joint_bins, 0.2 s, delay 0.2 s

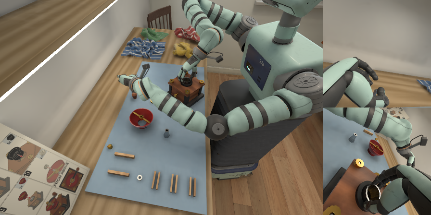R joints 113 51 -80 130 95 -94 116, 425 -15 122, 1 -4 -100, 93 36 0, 32, tips 12 16 104, 20 60 105, 6 60 106. L joints 75 23 -32 61 90 -48 58, 694 -58 131, -9 -90 -43, -99 10 0, 10, tips 14 -23 90, 15 -55 92, 5 -36 63. Torso joints 181. Camera 598 555 594, -6 -65 -76, -100 9 0

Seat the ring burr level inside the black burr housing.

132 129 130 128 132 127 128 53 128 128 128 128 128 128 128 128 128 128 128 128 129 128 128 128 30 128 128 128 128 128 128 128 128 128 128
